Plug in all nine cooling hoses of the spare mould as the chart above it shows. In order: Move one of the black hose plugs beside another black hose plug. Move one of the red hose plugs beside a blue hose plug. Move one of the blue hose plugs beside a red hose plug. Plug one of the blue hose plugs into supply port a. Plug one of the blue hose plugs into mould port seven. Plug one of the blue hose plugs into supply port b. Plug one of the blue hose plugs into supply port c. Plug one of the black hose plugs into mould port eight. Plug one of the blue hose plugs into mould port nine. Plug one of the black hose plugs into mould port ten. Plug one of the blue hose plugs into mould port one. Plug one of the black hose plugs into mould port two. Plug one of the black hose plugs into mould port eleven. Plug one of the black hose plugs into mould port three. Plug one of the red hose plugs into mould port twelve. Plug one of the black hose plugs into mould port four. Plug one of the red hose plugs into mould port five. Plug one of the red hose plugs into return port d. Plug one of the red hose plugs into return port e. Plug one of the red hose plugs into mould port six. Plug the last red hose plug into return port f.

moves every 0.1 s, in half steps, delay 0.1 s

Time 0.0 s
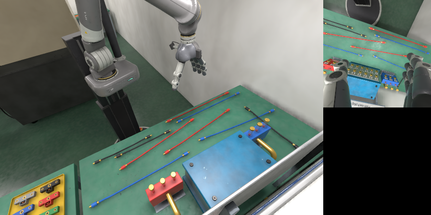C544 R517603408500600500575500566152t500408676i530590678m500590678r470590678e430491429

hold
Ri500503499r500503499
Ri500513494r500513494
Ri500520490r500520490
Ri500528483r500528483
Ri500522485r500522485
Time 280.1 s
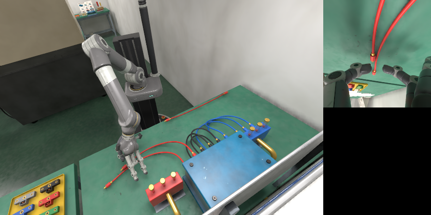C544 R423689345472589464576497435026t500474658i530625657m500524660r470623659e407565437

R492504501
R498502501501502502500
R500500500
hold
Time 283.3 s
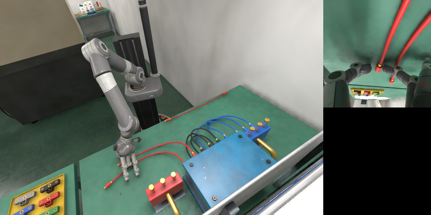C544 R413700352464589472559499419027t500474658i530626656m500524660r470623659e406568433

R504512501501510502500i500505493
R503518501501508502500i500506493
R501516502503506503500i500506492
Rt500504500i500499500m500496500r500502498
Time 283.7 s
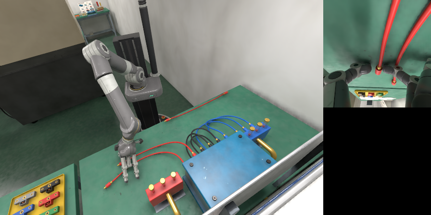C544 R414702352463589474553498415026t500474657i530630652m500524660r470623659e407570431

Rt500504501i500496504m500495500
Ri500495505
Rt500503501i500495505m500495500
Rm500495500
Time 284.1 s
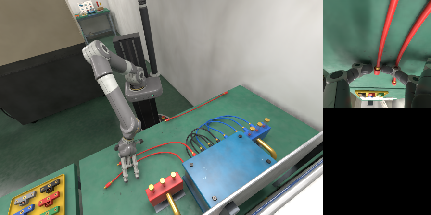C544 R415702352463589474552498415019t500478657i530629652m500520660r470622660e408570431

Rt500503500m500495500
Rm500495500
Rt500501499m500496498
Ri500494506m500496497r500501499
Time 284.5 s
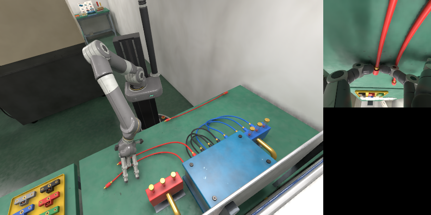C544 R415702352463589474552497415012t500480657i530629653m500515660r470622660e408570431

Rt500502499i500493506m500495497r500500499
Ri500493507r500499500
Rt500503500m500496499
Ri500493507
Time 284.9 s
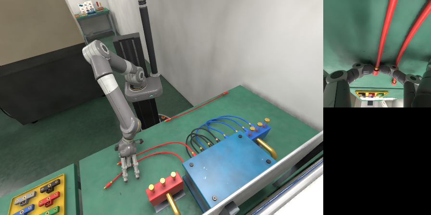C544 R415702352463589474552497415012t500480657i530629652m500514659r470617664e408570431

R498506501i500491508
R500486500503498503500r500505496
R506464498503492503500
R522456497498482501500t500504499i500497503m500495498
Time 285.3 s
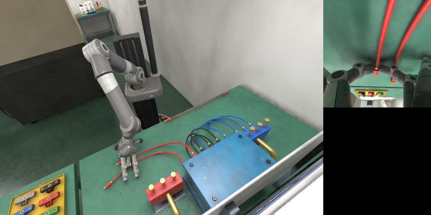C544 R415699352463589474554497416011t500480658i530620661m500514660r470616664e408569432

R542462493491470497500t500504498i500502499m500494497r500503498e498474534
R552474492487462493500t500505498i500502498m500493497r500501499
R557482488489456491500m500492496
R561484487488454489500t500506497i500498501m500491496r500499501
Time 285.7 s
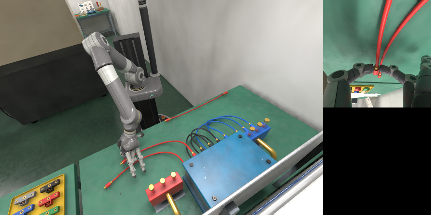C544 R425692350475588460572490432010t500481658i530618662m500514660r470619662e408563439

R562486489487454485500i500496503m500490495r500497502
R562484489488452483500t500507497i500495504m500489495
R562484489490452482500t500508496i500495503m500488494r500499501
R562486489492452482500i500496502r500497502e449514506
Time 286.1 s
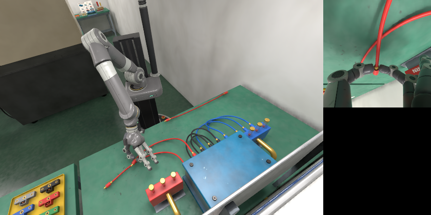C544 R438689347497586448589478459010t500481658i530615665m500514660r470616664e405560444

R562488489494452481500t500509495i500497502m500486492e422534493
R555488487496456482500r500498501e395558485
R550486486496460482500t500510495i500498501m500485492r500497502
R548486485496462482500i500498501m500484491r500496503e390590478
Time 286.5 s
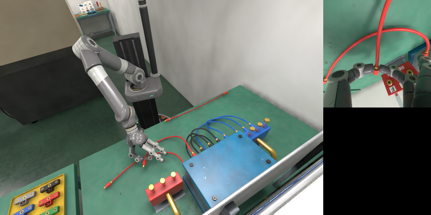C544 R452686345525582449594466492010t500481658i530611667m500514661r470613666e390567443

R546486486499464484500e406598473
R548488487501464483500t500511494i500499501m500483490r500497502e421604468
R551488488503462482500e438608463
R555486487503458482500t500512493i500497502m500482489e459606456
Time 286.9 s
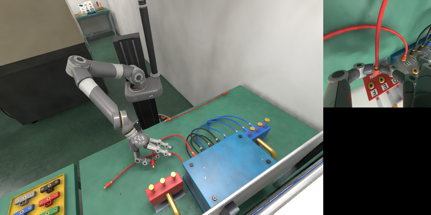C544 R465683342551577461586454522010t500481659i530609669m500514661r470609669e370587437

R555488481503460484500t500513492m500481488r500498501
R555494474504464486500
R545500469503474489500i500498501m500480488r500497501
R531504467502488493500t500514492i500497502m500479487r500497502
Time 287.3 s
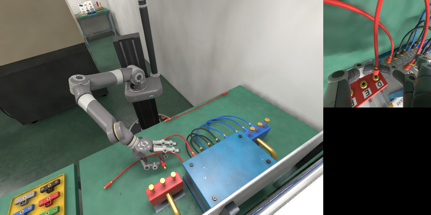C544 R477681338567571481571444543010t500481658i530607670m500514661r470607670e366609426

R517504476
R509502489t500515491i500497502m500478486r500497501
Ri500497502r500497502
Rt500512492i500494503m500481489r500495503
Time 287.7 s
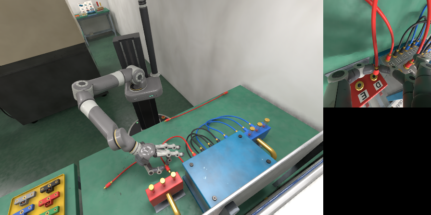C544 R481681334569570483569443545010t500481659i530603672m500514661r470603672e370615420

Rt500510494i500494503m500485492r500493504
Rr500495502
Ri500496502
R501498496503500501500r500498500
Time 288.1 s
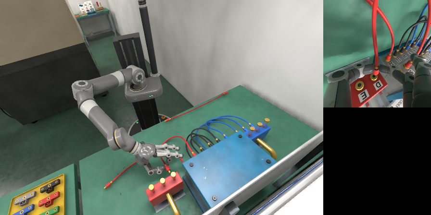C544 R481681334569570483569443545010t500481659i530598675m500514661r470597676e370615420

R501496489508502504500
R502496487510504505500
R503496489510504505500
R505498488506504505500
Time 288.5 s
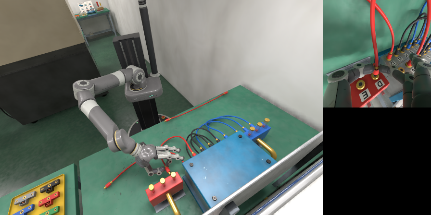C544 R481681332567573486571442540010t500481659i530595676m500514661r470595676e373614418

R510502486
R510502486501500502500
R505500488500498500500
R501498491t500511493m500483490r500500501
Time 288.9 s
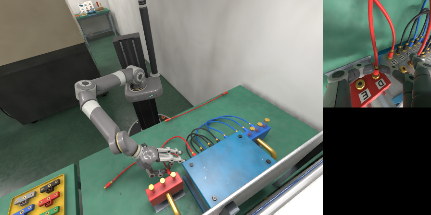C544 R482681329565574487573443538010t500481659i530595676m500514661r470595676e377613416

Rt500513492m500481488
R501500497500500500500t500515491m500478486
Rt500517489m500475483r500499500
Rt500519488m500472481
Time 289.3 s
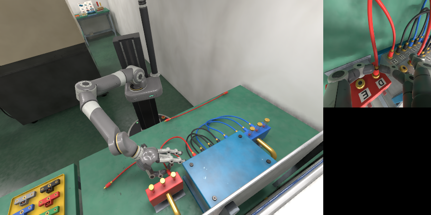C544 R482681329566574487572443539010t500481658i530595676m500514661r470595676e378614415

R501498496500496500500t500519487i500499500m500471479
R503498491503488501500
R506500486503484501500
R510500484
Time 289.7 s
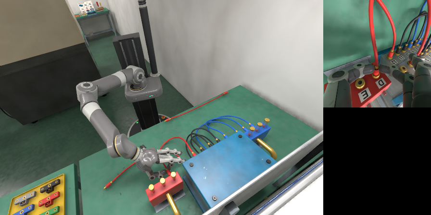C544 R482681328566575492570442542010t500481658i530594676m500514661r470594676e379615414

R511500482498496501500
R514500479498498501500
R513500481
R509500482
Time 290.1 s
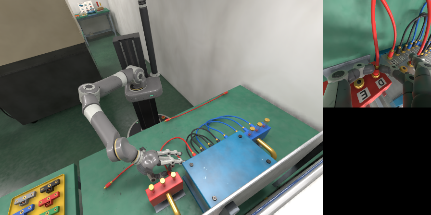C544 R483681327566575495569442544010t500481658i530594676m500514661r470595676e383616411

hold
hold
R504500492
R500500500t500514492m500476485
R501500502t500505498m500491496
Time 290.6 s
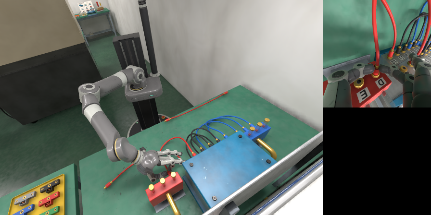C544 R483681326566575494569443544010t500481658i530594676m500514661r470595676e383616411

Rt500499500m500501500
Rt500498500m500502500
Rt500496499m500504500
Rt500495499m500505500
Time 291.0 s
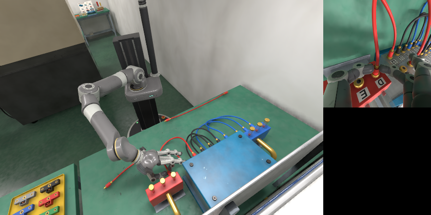C544 R483681327566575494569443544012t500480658i530594676m500515661r470595676e382616411

Ri500514492m500506500r500514493
Rt500499500i500520489m500504499r500520489
R496496501t500499500i500520488m500504499r500522486
R484482501t500498500i500517488m500503499r500516489
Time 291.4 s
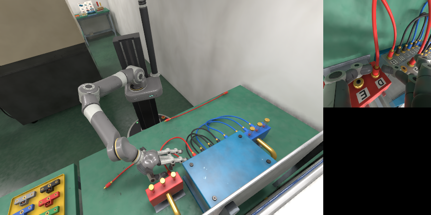C544 R483681327566575494569443544021t500476657i530605671m500521661r470606671e382616411

R467468502500502500500i500512491r500511491
R446468502497510505500r500506495
R432478503496522508500i500504497r500502498
R427492500493532511500e457452551
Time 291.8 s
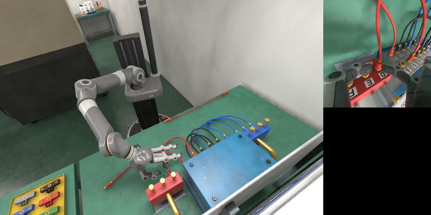C544 R476676327564576491572444542026t500475657i530624658m500523660r470621661e378611416

R422508499492538515500r500505496e469442554
R420518498493542519500e488426554
R419520496494546521500e509414549
R419520496494546521500
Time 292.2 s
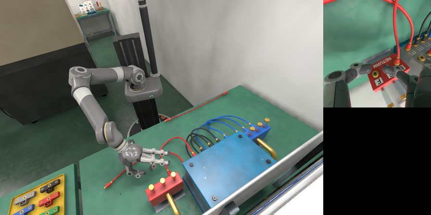C544 R456677326547582468588456518026t500474657i530625657m500523660r470624658e371598427

R417520497497546522500
R417520497499546523500
R417520495501546523500
R417520495503548522500
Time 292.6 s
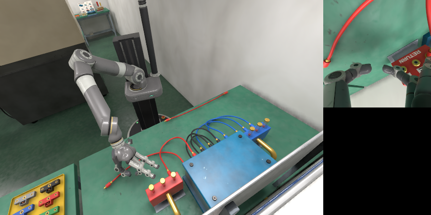C544 R439682325523586455595469490026t500474657i530625657m500523660r470625657e381579435

R416518493505548522500e573468492
R418516492505546523500e561486481
R416518493507546523500
R424518493509542520500
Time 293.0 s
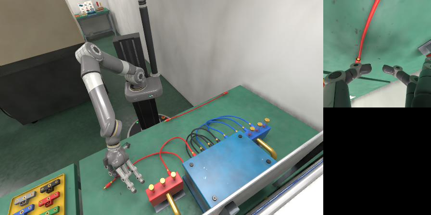C544 R417687323489589455587486452026t500474657i530625657m500523660r470625657e396572433

R435516493510538518500
R453512496508528512500
R472508498505518509500
R485504499504510505500
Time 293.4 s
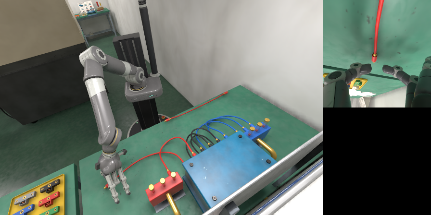C544 R404690322471589466573498432026t500474657i530625657m500523660r470625657e403574427

R493504498503504503500
R496502499
hold
hold
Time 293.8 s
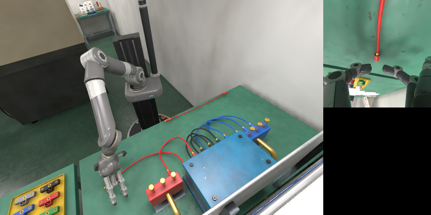C544 R402690322468589468571500429026t500474657i530625657m500523660r470625657e404576425

R501520502
R499540503500502500500
R501546502
R503540501
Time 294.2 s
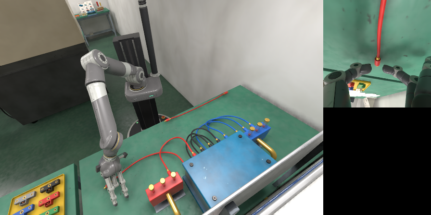C544 R402696323467589469570500428026t500474657i530625657m500523660r470625657e404578424

R501534502
R500528500i500502498e494514489
R501522502i500502498e495512491
Rt500505500i500498502m500495500e504510492
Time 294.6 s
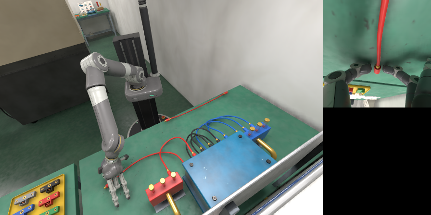C544 R402701323469589467570498428026t500474657i530628654m500523660r470625657e403580421

hold
Rt500504501
Rt500503501m500495500
Rt500502501m500495500
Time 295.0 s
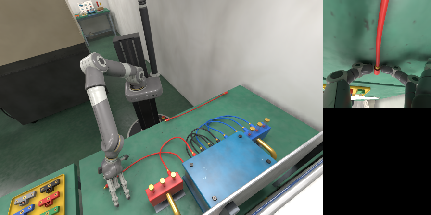C544 R402702323470589466570497428017t500478657i530628654m500519660r470625657e402581422

Rt500503500m500495500
Rt500501499i500496503m500496498r500499501
Rt500508495i500493506m500485491r500495504
Rt500514492i500492507m500476484r500493506
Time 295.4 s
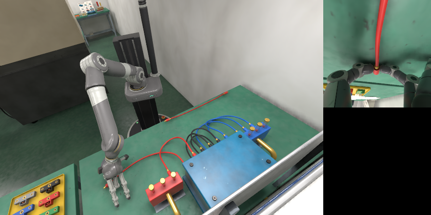C544 R402702323470589467570497428013t500480657i530628654m500516660r470625657e402581422

Rt500516491i500493506m500474483r500493506
Rt500518491i500493506m500474483r500492506
Ri500493506m500473483r500492506
Rr500492506
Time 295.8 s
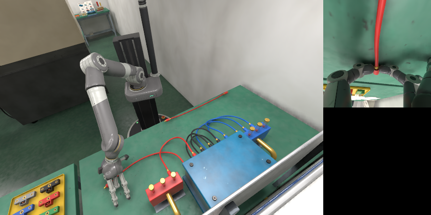C544 R402702323470589466570496428011t500481657i530627654m500515659r470615665e402581422

Rt500517490i500492507m500472482r500492505
Rm500472481r500492505
R503498501
R505474503504498507500r500493504
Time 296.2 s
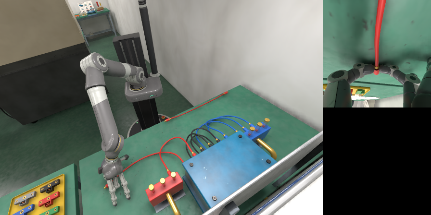C544 R402701323470589466570497428010t500481657i530627655m500515660r470606671e402581422

R513448507502490506500
R527430512501482502500t500516491i500492506m500474483r500495502
R543422518499474498500t500513493i500492506m500478487r500496502
R557420522496464495500t500514492i500492506m500476485r500497501e486450561
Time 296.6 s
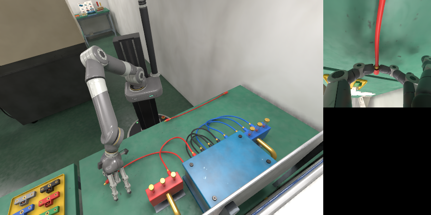C544 R407689325472589464576498436010t500481657i530617663m500515660r470599675e404574427

R567424527496458493500t500516490i500492505m500473482r500496502
R573436531497452490500t500517490i500492505m500472481r500497501
R578456534496450489500i500492505
R577476537498450488500i500492505r500499500
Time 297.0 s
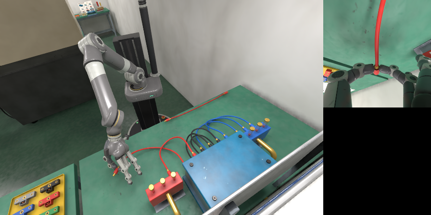C544 R423674331491589454593492465010t500481657i530607669m500515660r470595676e401564441

R575488533498450488500i500492504
R579496525500448487500i500491504e435526506
R586498515500448487500e428546485
R593498502502450487500
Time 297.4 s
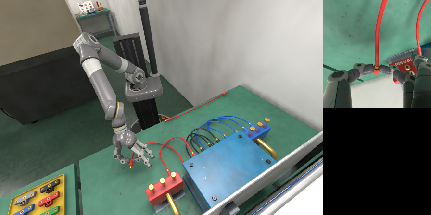C544 R438672337512588454599485498010t500481657i530598674m500515660r470594676e391564447

R595500489502452487500
R593504475503456489500
R578516469503466491500
R557532467502478493500
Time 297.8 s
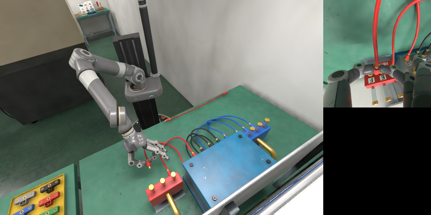C544 R459672335534587464592477533010t500481657i530595675m500515660r470595676e382578436

R535538470501490496500
R519534475499496498500
R512524484
R504512492t500516491i500499501m500474483r500499500
